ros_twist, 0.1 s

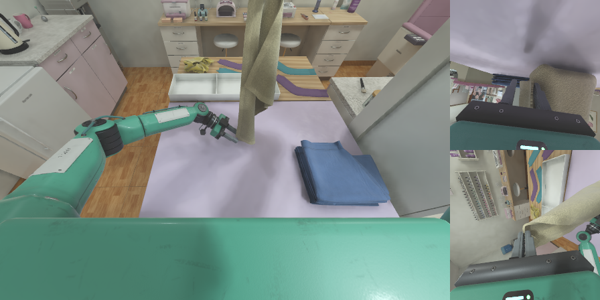R 634 -114 1406, 85 16 -51, -50 -9 -86, 3. L 605 -56 881, -26 -82 -51, 95 -30 0, 36. Base. Head 0 56. Camera 127 -1 1488, 55 0 -83, 0 -100 0

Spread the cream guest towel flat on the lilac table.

right_twist: {linear: {x: 0.000, y: 0.000, z: 0.000}, angular: {x: 0.00, y: 0.00, z: 0.00}}
right_gripper: {position: 0.000}
left_twist: {linear: {x: 0.000, y: 0.000, z: 0.000}, angular: {x: 0.00, y: 0.00, z: 0.00}}
left_gripper: {position: 0.036}
cmd_vel: {linear: {x: 0.000, y: 0.000}, angular: {z: 0.00}}
head: {pan: 0.00, tilt: 0.00}
